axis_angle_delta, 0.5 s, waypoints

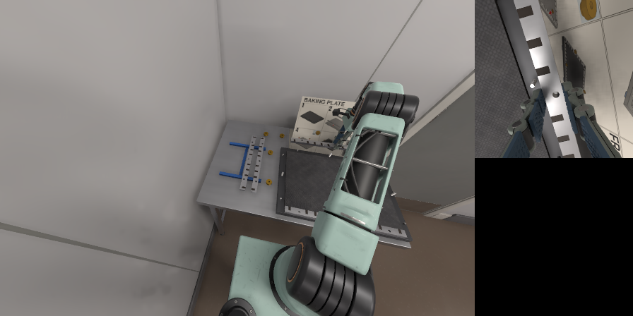R 657 -238 111, -1 0 -100, 100 0 -1, 26. Base. Head 12 52. Camera -4 150 715, 60 13 -79, 21 -98 0

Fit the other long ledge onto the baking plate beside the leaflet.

position: -3.4 1.0 -0.2; rotation: 0.53 -0.28 -0.80 0.6; gripper: 0.0
base: 0.0 0.0 0.0
